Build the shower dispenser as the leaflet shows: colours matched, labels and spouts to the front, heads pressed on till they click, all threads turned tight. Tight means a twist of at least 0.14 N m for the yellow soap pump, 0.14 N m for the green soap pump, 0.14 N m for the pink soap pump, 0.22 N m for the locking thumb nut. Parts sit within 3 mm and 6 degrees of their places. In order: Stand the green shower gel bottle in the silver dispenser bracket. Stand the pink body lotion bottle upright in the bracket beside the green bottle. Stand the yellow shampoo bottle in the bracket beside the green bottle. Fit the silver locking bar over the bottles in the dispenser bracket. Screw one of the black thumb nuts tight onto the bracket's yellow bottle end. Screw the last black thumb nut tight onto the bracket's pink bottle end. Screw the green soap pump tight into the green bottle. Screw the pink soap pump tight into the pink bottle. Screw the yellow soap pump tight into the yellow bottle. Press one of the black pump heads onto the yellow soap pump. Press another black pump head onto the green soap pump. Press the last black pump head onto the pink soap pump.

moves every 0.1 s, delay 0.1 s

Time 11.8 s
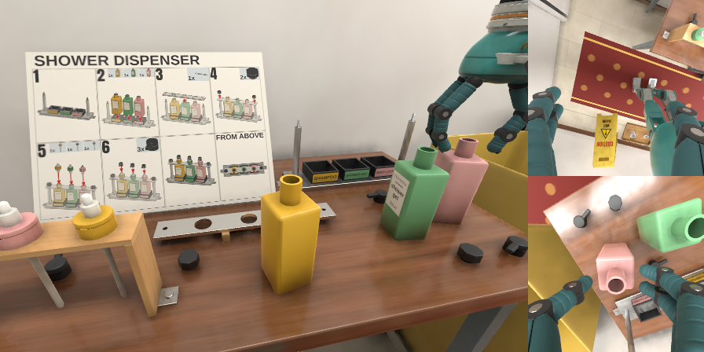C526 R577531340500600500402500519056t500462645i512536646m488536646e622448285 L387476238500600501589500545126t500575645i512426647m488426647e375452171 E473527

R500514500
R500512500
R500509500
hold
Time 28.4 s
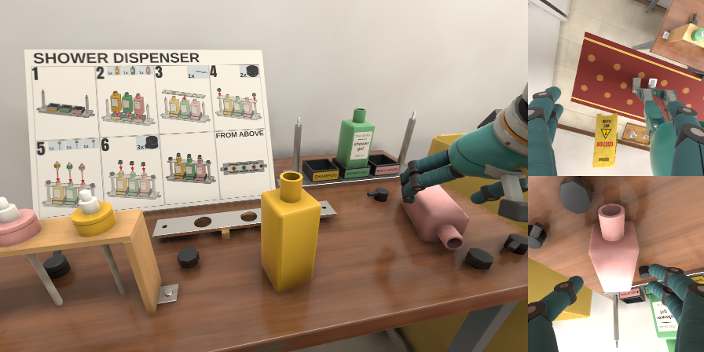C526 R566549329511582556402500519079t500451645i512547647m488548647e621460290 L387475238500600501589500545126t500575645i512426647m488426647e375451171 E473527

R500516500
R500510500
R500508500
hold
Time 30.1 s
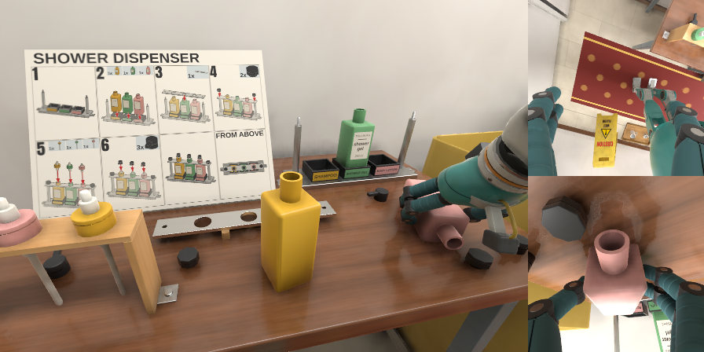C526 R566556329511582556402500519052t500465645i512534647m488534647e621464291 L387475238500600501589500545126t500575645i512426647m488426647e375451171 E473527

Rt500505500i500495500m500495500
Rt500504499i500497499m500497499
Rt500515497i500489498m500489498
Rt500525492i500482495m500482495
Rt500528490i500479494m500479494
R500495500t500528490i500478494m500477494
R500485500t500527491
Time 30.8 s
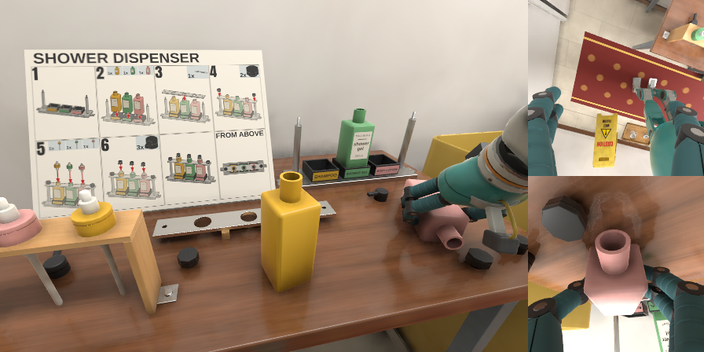C526 R566556329511582556402500519046t500469645i512532646m488532646e621463291 L387475238500600501589500545126t500575645i512426647m488426647e375451171 E473527

R503477500498493500500i500477494
R506475498493481500500
R508478498490474499500
R509484498489473499500
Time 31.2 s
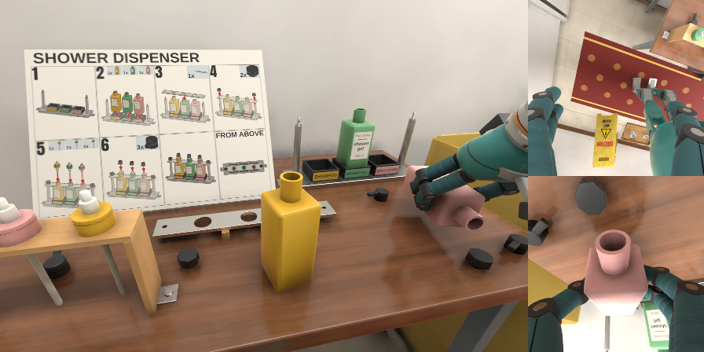C526 R568546329499587550400501496046t500469645i512531646m488532646e625449282 L387475238500600501589499545126t500575645i512426647m488426647e375451171 E473527

R509488499490473499500
R508489499491473498500
R508490499491473496500
R508491499491474495500
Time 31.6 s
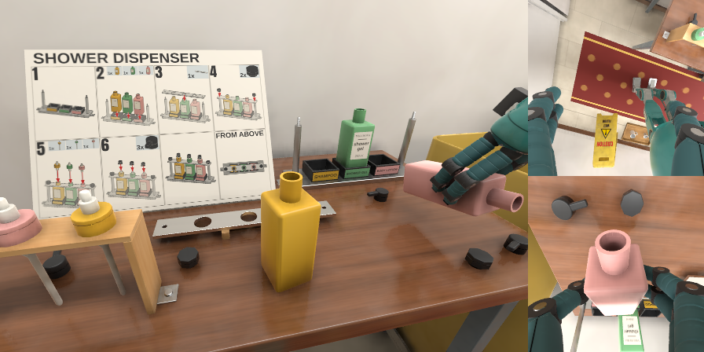C526 R572541328485593533410501457046t500469645i512531646m488532646e627439273 L386475238500600501589499545126t500575645i512426647m488426647e375451171 E473527

R508492499491473495500e503500496
R508492499491470493500e502503500
R509492498491465490500
R511494496491461488500
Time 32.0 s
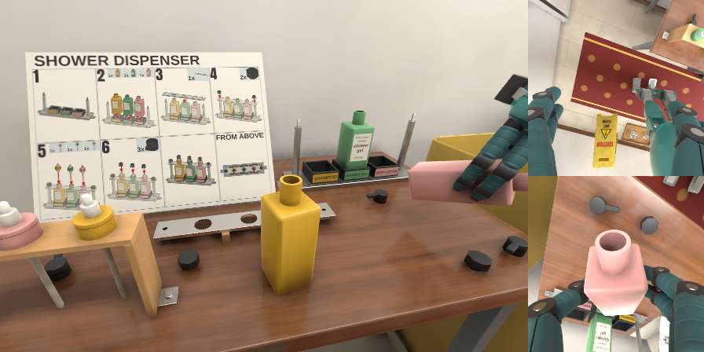C526 R576539327485598513437501422046t500469645i512531646m488532646e627441273 L387476238500600501589499545126t500575645i512426647m488426647e375452171 E473527

R510490498493458486500
R511492497494456484500
R512493497497455482500
R511493498500455482500
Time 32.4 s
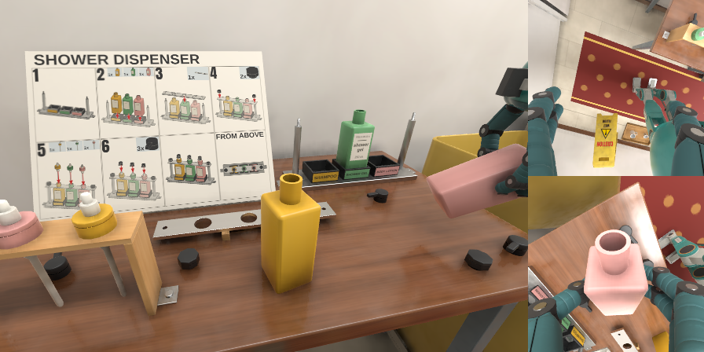C526 R581535325504600500498501400046t500469645i512531646m488532646e626443277 L387476238500600501589500545126t500575645i512426647m488426647e375451171 E473527

R507494501503455482500
R503496503506455483500
R497499504508455485500
R492501505511456486500
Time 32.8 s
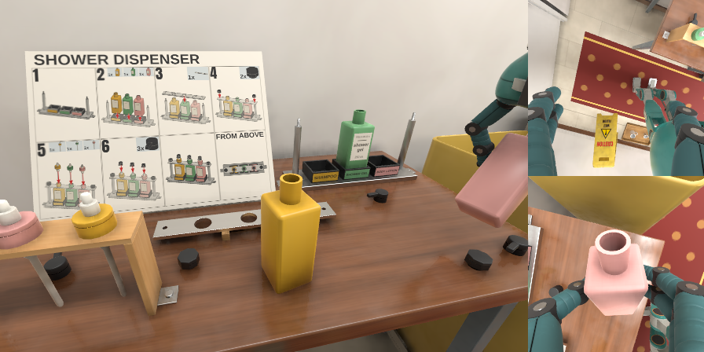C526 R583533327523596518562500421046t500469645i512531646m488532646e625444279 L387476238500600501589500545126t500575645i512426647m488426647e375451171 E473527

R489503505513455488500
R489503505515455491500
R490503506516455494500
R490504505516457497500
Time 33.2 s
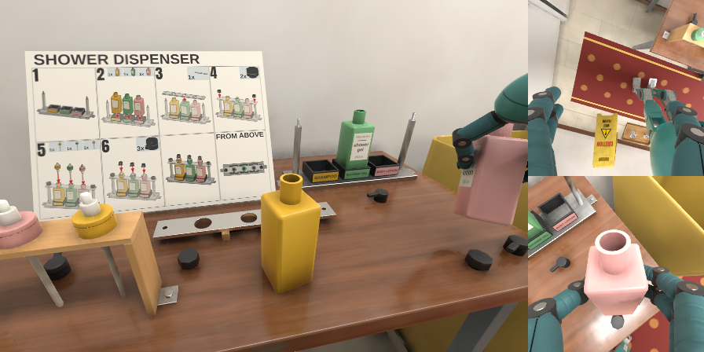C526 R578534330512585552598500478046t500469645i512531646m488532646e627441274 L387475238500600501589499545126t500575645i512426647m488426647e375451171 E473527

R491504504514462499500
R492503504513467501500e504491485
R494502504511471502500
R496502503508477503500
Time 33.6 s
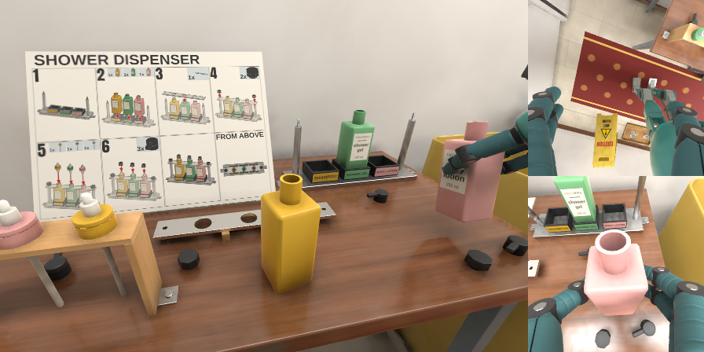C526 R573535332480573566596500529046t500469645i512531646m488532646e628437268 L387475238500600501589499545126t500575645i512426647m488426647e375451171 E473527

R498503502506482503500
R497502503506484503500
R497502503505485503500
R497502503505485502500
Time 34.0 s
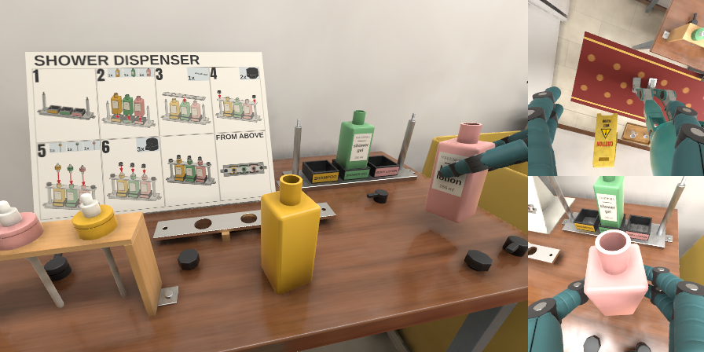C526 R572537333461566564585501552046t500469645i512531646m488532646e629438267 L387476238500600501589499545126t500575645i512426647m488426647e375452171 E473527

R497502503505486502500
R498502502504487503500
R498502502504488503500
R498503502504488503500
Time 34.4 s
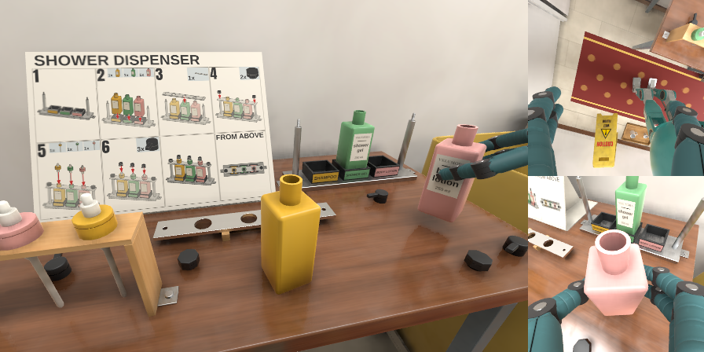C526 R571538334446561559574500568046t500469645i512531646m488532646e630440267 L387476238500600501589499545126t500575645i512426647m488426647e375451171 E473527

R497504502503489503500
R496506501501493502500
R496505501
R498502501500499500500
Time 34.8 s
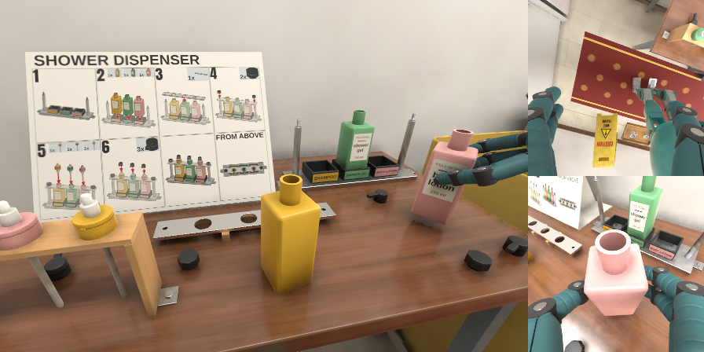C526 R569540335438558554566500575046t500469645i512531646m488532646e629443271 L387476238500600501589500545126t500575645i512426647m488426647e375451171 E473527

R500500500
hold
hold
R499503501
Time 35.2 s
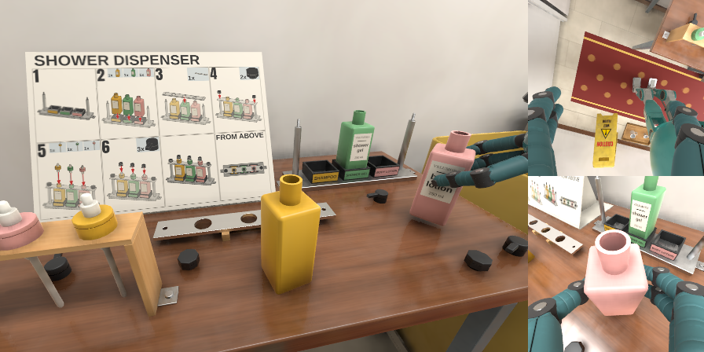C526 R569540335438558554566500575046t500469645i512531646m488532646e629443271 L387476238500600501589500545126t500575645i512426647m488426647e375451171 E473527

R499507501500500499500
R499508501
R500505501
R500504500
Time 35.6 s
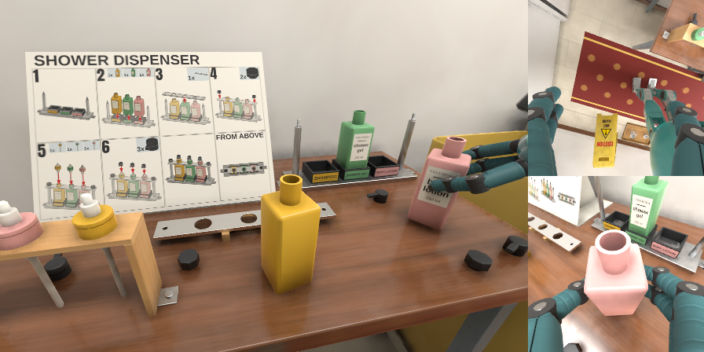C526 R569543335439558554566499576046t500469645i512531646m488532646e629444273 L387476238500600501589500545126t500575645i512426647m488426647e375451171 E473527

R500505499
R500505500
R500503500
R500502500
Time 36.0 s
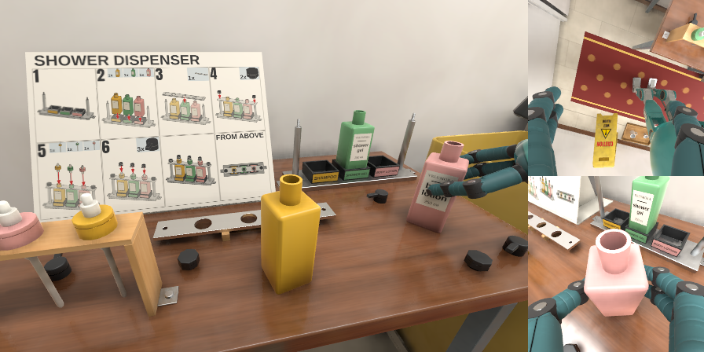C526 R569544335439558554566499576045t500469645i512532646m488532646e629446274 L387476238500600501589499545126t500575645i512426647m488426647e375451171 E473527

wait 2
Rt500520494i500483496m500483496
Rt500507499i500494499m500494499
Rt500499500i500501500m500501500
Rt500498500i500502500m500502500
Rt500497500i500503500m500503500
Rt500496500i500504500m500504500
Rt500487500i500512500m500512500
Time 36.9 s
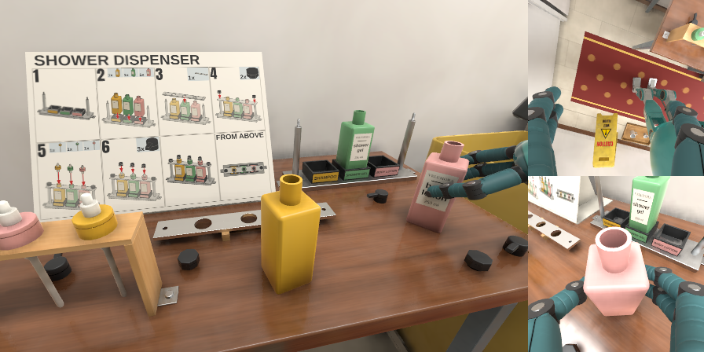C526 R569545335439558554566499576053t500465645i512535646m488535646e629446274 L387476238500600501589500545126t500575645i512426647m488426647e375451171 E473527

Rt500486500i500513500m500513500
hold
hold
hold
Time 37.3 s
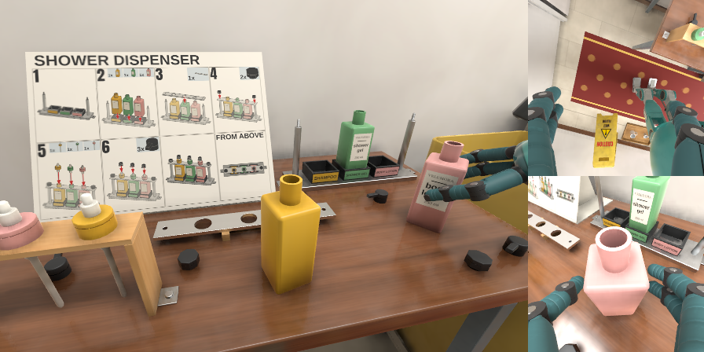C526 R569545335439558554566499576079t500451645i512548646m488548646e629446274 L387476238500600501589500545126t500575645i512426647m488426647e375451171 E473527

hold
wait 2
R500500500498500498500t500502500i500498500m500498500
R500499500496501495500
R499497501494501493500
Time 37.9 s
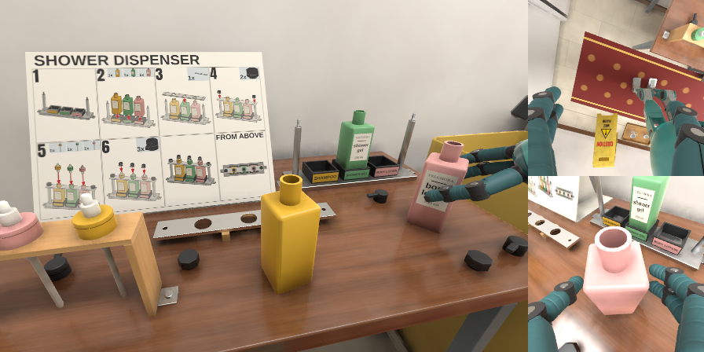C526 R569545335441562552566499575077t500452645i512547646m488547646e629445274 L387476238500600501589500545126t500575645i512426647m488426647e375451171 E473527

R498496501492501492500
R499496501491501491500
R497496500490500491500
R498496501490500489500
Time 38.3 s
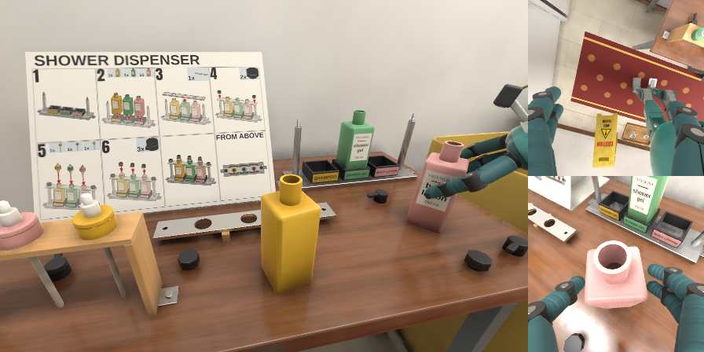C526 R568543335452577542566501575076t500453645i512546646m488546646e629443272 L387476238500600501589500545126t500575645i512426647m488426647e375451171 E473527

R499495502489501487500
R499495503488502486500
R497495502487501486500
R498495501486501486500
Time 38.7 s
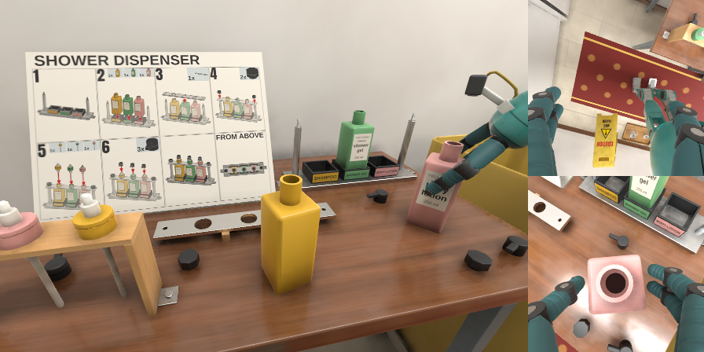C526 R568542336467590530568500574076t500453645i512546646m488546646e628443275 L387476238500600501589500545126t500575645i512426647m488426647e375452171 E473527

R499495501487502486500
R499496502488502487500
R498497502488501488500
R498496501489500489500
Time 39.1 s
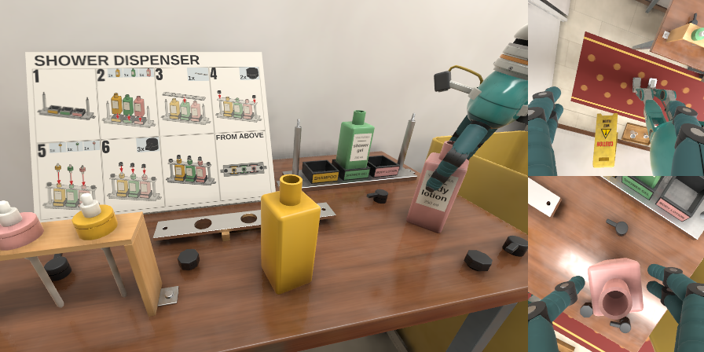C526 R568540336486598513569500572076t500453645i512546646m488546646e624447283 L387476238500600501589500545126t500575645i512426647m488426647e375451171 E473527

R498496501491501490500
R499498501493501491500e492510515
R499499501494500494500
R500500500496500496500
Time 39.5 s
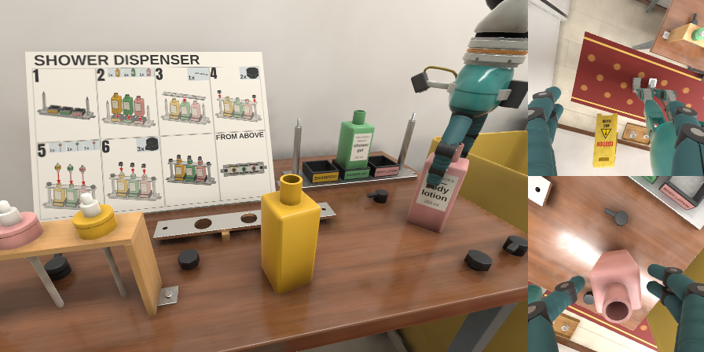C526 R567539336499600501570500572076t500453645i512546646m488546646e620451289 L386476238500600501589500545126t500575645i512426647m488426647e375452171 E473527

hold
hold
hold
Rt500504500i500495500m500495500
hold
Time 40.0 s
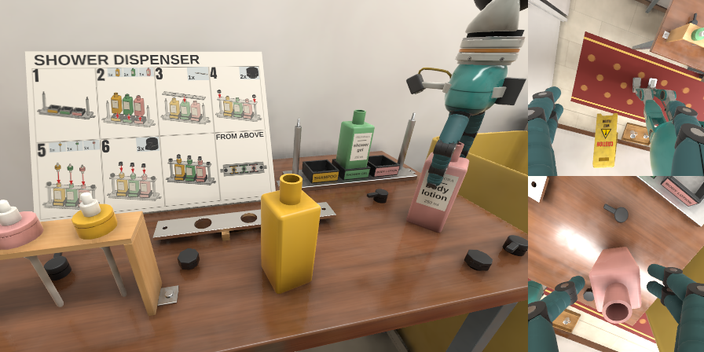C526 R567538336500600500570500572074t500454645i512545646m488545646e619451290 L387476238500600501589500545126t500575645i512426647m488426647e375451171 E473527

Ri500495500m500495500
Rt500505500i500495500m500495500
Rt500505500i500495500m500495500
Rt500505500i500495500m500495500
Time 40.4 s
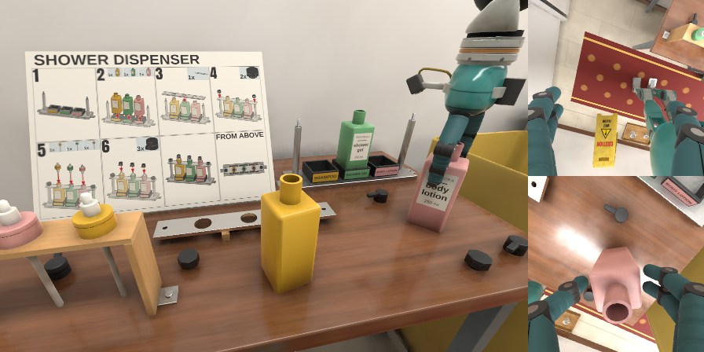C526 R567538336500600500570500572062t500459645i512539646m488539646e619451290 L387476238500600501589500545126t500575645i512426647m488426647e375451171 E473527

Rt500505500i500495500m500495500
Rt500505500i500495500m500495500
Rt500505500i500495500m500495500
Rt500504500i500495500m500495500
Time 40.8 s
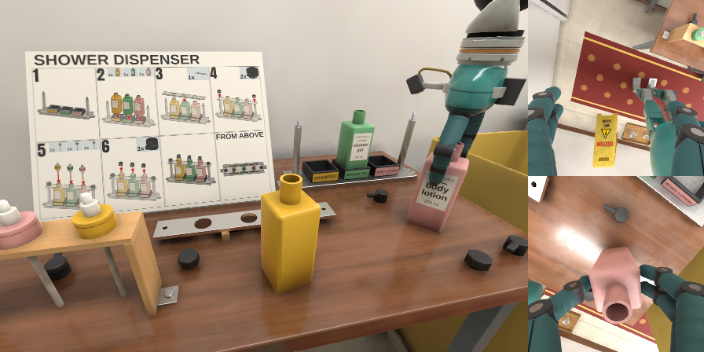C526 R567538336500600500570500572052t500465645i512534646m488534647e619451290 L387476238500600501589500545126t500575645i512426647m488426647e375451171 E473527

Rt500505500i500495500m500495500
Rt500499500i500495500m500501500
Rt500504499i500497499m500497499
Rt500513497i500491498m500490498
Rt500522494i500486496m500484496
Rt500523494i500484496m500483496
R500495500i500483496m500482496
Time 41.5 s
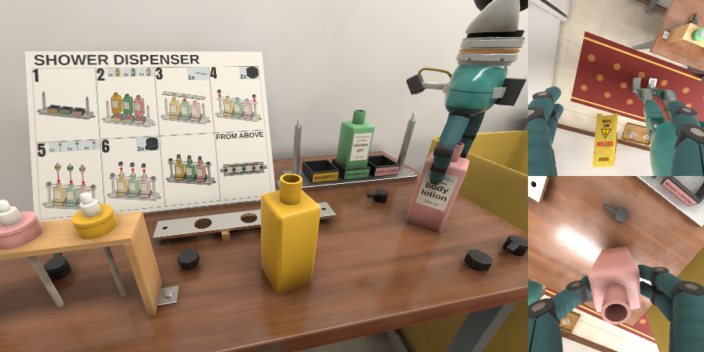C526 R567538336500600500570500572046t500468645i512530646m488532646e619451290 L387476238500600501589500545126t500575645i512426647m488426647e375451171 E473527

R500487500t500522494
R503478504500498500500
R508470511500493500500
R512462519500489500500
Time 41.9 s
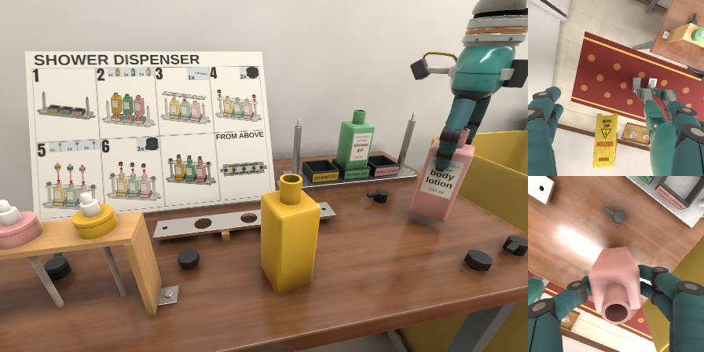C526 R569530339500600500566500575046t500468645i512530646m488532646e620448288 L387476238500600501589500545126t500575645i512426647m488426647e375451171 E473527

R513455525500486500500
R512452529500483500500
R509451532500483500500
R506452534500483500500
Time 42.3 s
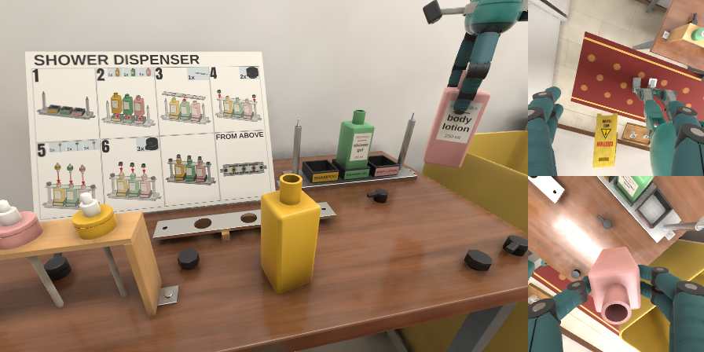C526 R574509351499600500547500588046t500468645i512530646m488532646e618446290 L387476238500600501589500545126t500575645i512426647m488426647e375451171 E473527

R502453536500482499500
R497459537500481499500
R492468538500480499500e465499528
R489483535500482499500
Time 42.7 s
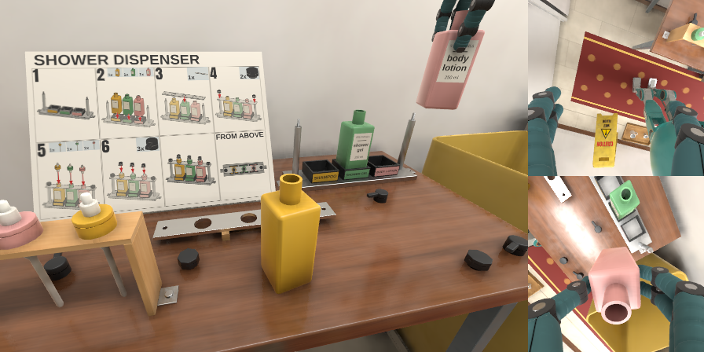C526 R573492367499600499521501598046t500468645i512530646m488532646e606447301 L387476238500600501589500545126t500575645i512426647m488426647e375451171 E473527

R487499529501485499500
R487520524501486499500
R488536520501487500500
R490548515501489500500
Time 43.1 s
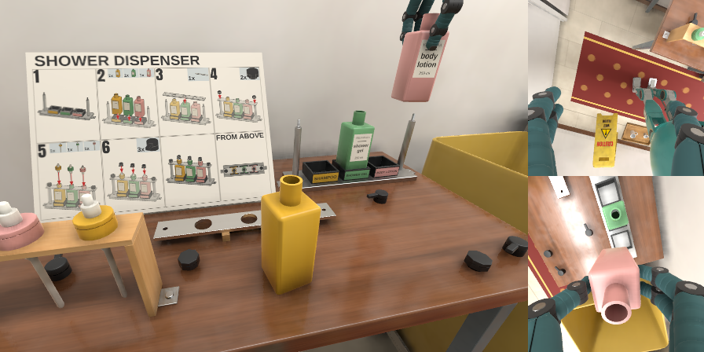C526 R567499378500600499499501600046t500468645i512530646m488532646e595451309 L387476238500600501589500545126t500575645i512426647m488426647e375452171 E473527

R492552510501491500500
R495548505500494500500
R497542502500496500500
R499533501
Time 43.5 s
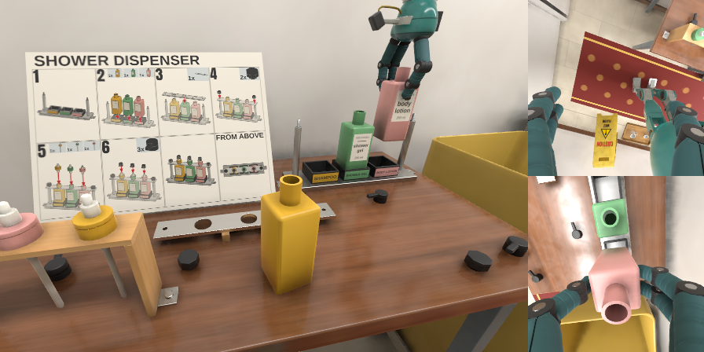C526 R565519380500600499489501599046t500468645i512530646m488532646e593460311 L387476238500600501589500545126t500575645i512426647m488426647e375452171 E473527

R500524501501499500500
R500514501
R500506500
hold
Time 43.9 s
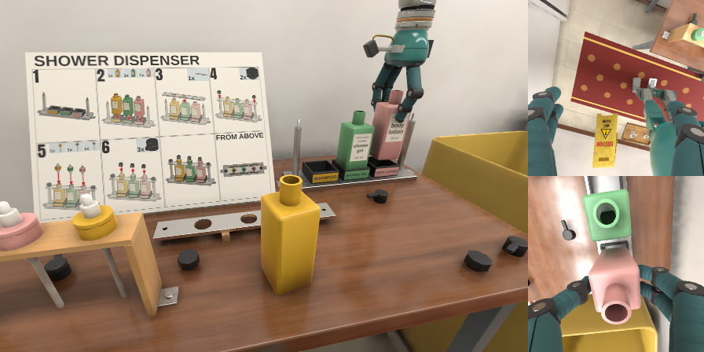C526 R565527381500600500488500599046t500468645i512530646m488532646e593463311 L387476238500600501589500545126t500575645i512426647m488426647e375452171 E473527

hold
hold
R499504500500499500500
R498508500500498500500
R498508500
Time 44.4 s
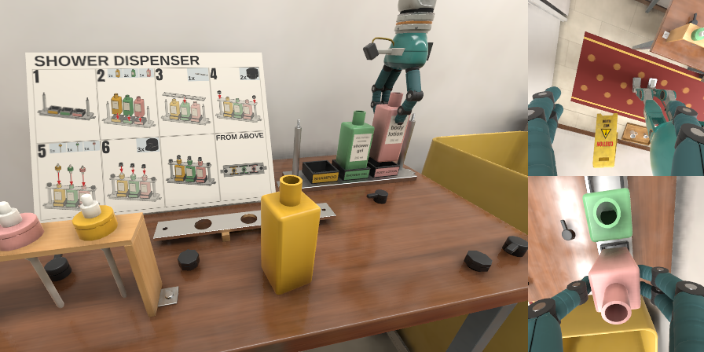C526 R565529381500600500486500599046t500468645i512530646m488532646e593464311 L387476238500600501589500545126t500575645i512426647m488426647e375452171 E473527

R499506501
R500507500
R500509500
R500510500
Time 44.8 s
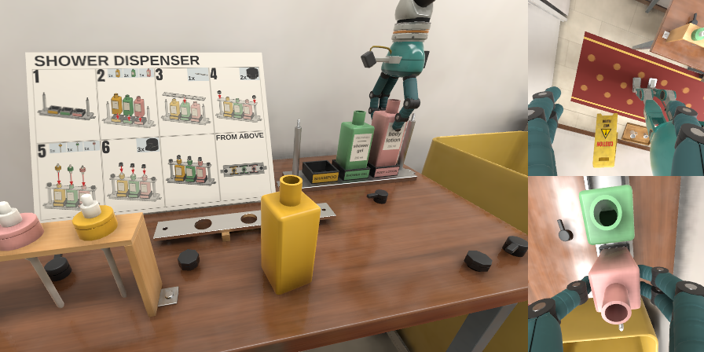C526 R564532381500600500486500599046t500468645i512530646m488532646e593465311 L387476238500600501589500545126t500575645i512426647m488426647e375452171 E473527

R500511500
R500509500
R500506500
hold
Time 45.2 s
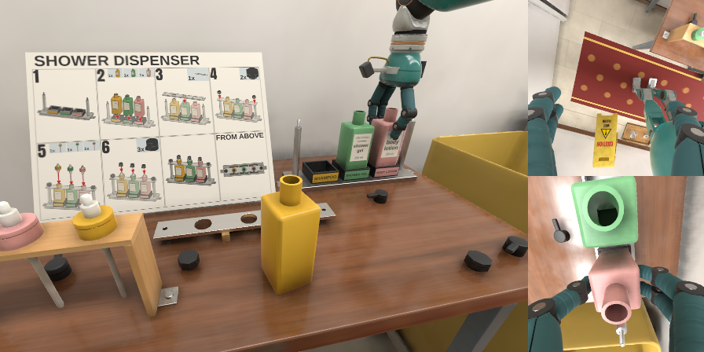C526 R564536381500600500486500599046t500468645i512530646m488532646e592467312 L387476238500600501589500545126t500575645i512426647m488426647e375452171 E473527

hold
R500500500
hold
Rt500517496i500487497m500487497
Rt500506499i500496499m500495499
Rt500499500i500501500m500501500
Rt500498500i500502500m500502500
Rt500497500i500503500m500503500
Rt500496500i500504500m500504500
Rt500493500i500507500m500506500
